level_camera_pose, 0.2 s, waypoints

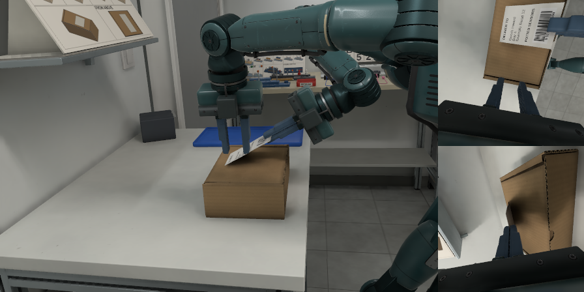R 90 260 843, -87 46 16, 46 89 -9, 0. L 13 242 737, 4 98 17, 98 -1 -20, 28. Base. Camera 387, -2 31 95, 100 8 0
R522565461413546516546589491000 L503561434504598517598499480028 B500500500

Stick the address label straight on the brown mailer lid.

R524570460413546516546589491000 L505561445502599511598500480028
